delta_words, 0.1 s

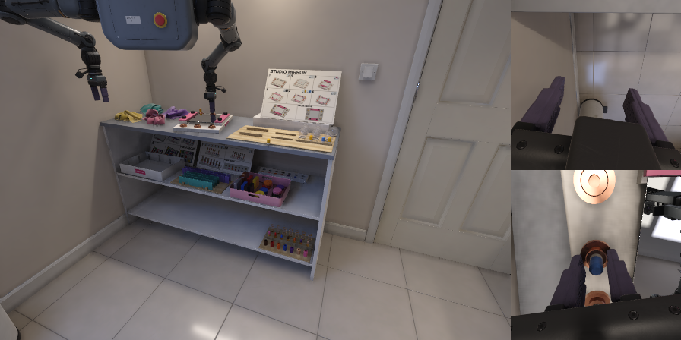R -286 363 1670, 0 100 0, 3 0 -100, 29. L -850 248 1394, 0 100 0, 86 0 -52, 76. Base. Camera 1239, 0 44 90, 100 -1 0

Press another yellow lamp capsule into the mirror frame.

R left 1 down 1 near 1 B500500500
